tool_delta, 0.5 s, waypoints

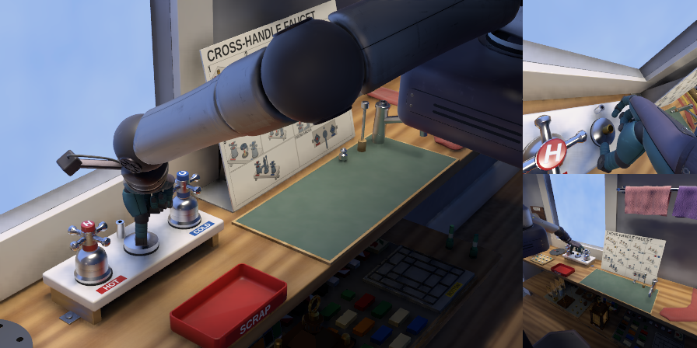R -180 657 1046, 0 100 -1, -13 1 99, 33, tips 16 14 111, 16 80 112, 6 44 65, -10 42 58, -22 40 52. Base. Camera 734, 1 47 88, 100 -1 0

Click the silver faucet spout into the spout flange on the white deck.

R500500496500500500501t500499500i499500500m500499509r500499508l500499508 B500500500
